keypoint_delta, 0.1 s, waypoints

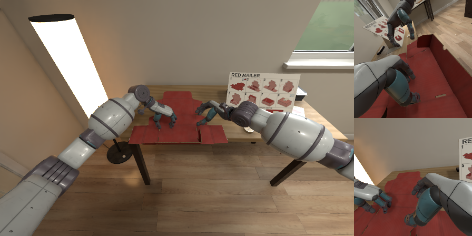R 123 512 556, -67 73 9, 8 -5 100, 69, tips 22 13 153, 30 102 155, 6 102 155. L -70 586 563, -1 100 -2, -98 -2 -22, 46, tips 21 -25 153, 30 -91 155, 6 -92 154. Base. Head 0 43. Camera 1412, 0 68 73, 100 0 0

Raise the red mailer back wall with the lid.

R509507568474478506504500510t501500500i500500500m500500500 L461501499511501486493501511t500499501i500500499m500500500 B500500500 E502504
